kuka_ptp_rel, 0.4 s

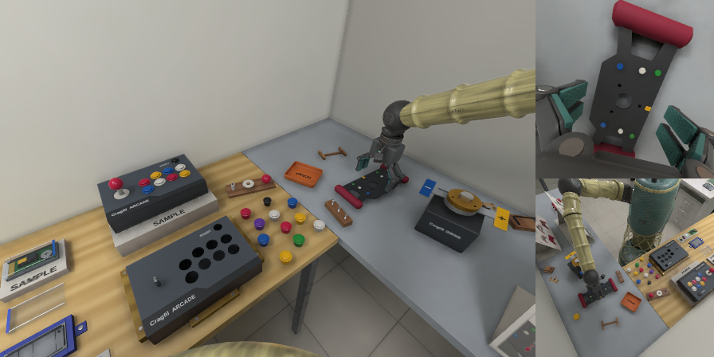R joints 123 18 36 86 132 57 79, 843 -110 44, 0 0 -100, 62 78 0, 112. Torso joints 518. Base. Camera 130 28 575, 71 26 -65, 34 -94 0

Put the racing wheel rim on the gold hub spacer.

PTP_REL {A1 -0.49, A2 -0.03, A3 -0.27, A4 0.09, A5 -0.21, A6 -0.65, A7 0.52}
